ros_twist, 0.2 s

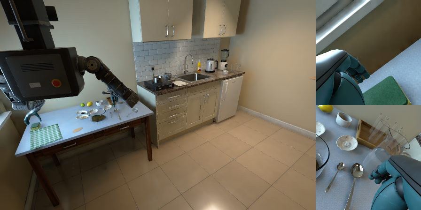R 450 -281 191, 0 0 -100, 100 0 0, 96, tips 15 -12 123, 21 106 124, 4 106 125, -13 107 122. L 521 520 71, 0 0 -100, 27 -96 0, 82, tips 15 2 125, 21 -95 125, 4 -95 125, -12 -96 122. Base. Camera -971 -453 787, 89 -17 -42, -21 -98 -4

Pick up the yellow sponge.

right_twist: {linear: {x: 0.000, y: 0.000, z: 0.000}, angular: {x: 0.00, y: 0.00, z: 0.00}}
right_gripper: {position: 0.096}
right_thumb: {thumb_x: 0.000, thumb_y: 0.000, thumb_z: 0.000}
right_index: {index_x: 0.000, index_y: 0.000, index_z: 0.000}
right_middle: {middle_x: 0.000, middle_y: 0.000, middle_z: 0.000}
right_ring: {ring_x: 0.000, ring_y: 0.000, ring_z: 0.000}
left_twist: {linear: {x: 0.019, y: 0.037, z: -0.108}, angular: {x: -0.02, y: 0.02, z: 0.04}}
left_gripper: {position: 0.082}
left_thumb: {thumb_x: 0.000, thumb_y: 0.000, thumb_z: 0.000}
left_index: {index_x: 0.000, index_y: 0.000, index_z: 0.000}
left_middle: {middle_x: 0.000, middle_y: 0.000, middle_z: 0.000}
left_ring: {ring_x: 0.000, ring_y: 0.000, ring_z: 0.000}
cmd_vel: {linear: {x: 0.000, y: 0.000}, angular: {z: 0.00}}
